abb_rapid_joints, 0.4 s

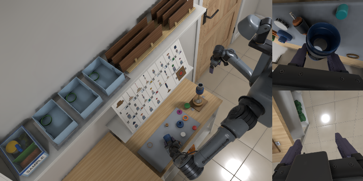R joints 6 -6 15 98 -33 -104 18, 451 -268 123, 0 0 -100, 0 -100 0, 94. L joints 36 77 -107 93 21 6 80, 364 428 59, 61 -37 -70, 34 92 -19, 54. Torso joints 575. Base. Camera -17 803 1694, 45 -28 -85, -72 -67 -16
T_ROB_R: MoveAbsJ [5.9,-6.3,15.0,97.7,-32.9,-104.0,17.7], vmax, fine, tool0;
T_ROB_R: g_MoveTo 94.0;
T_ROB_L: MoveAbsJ [36.4,77.2,-106.7,93.0,20.8,6.0,80.1], vmax, fine, tool0;
T_ROB_L: g_MoveTo 54.0;
Set_torso [575.4];
Set_base [0.0,0.0,0.0];

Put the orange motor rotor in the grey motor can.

T_ROB_L: MoveAbsJ [43.6,82.5,-105.0,99.6,4.0,1.7,67.2], vmax, fine, tool0;
T_ROB_L: g_MoveTo 44.1;
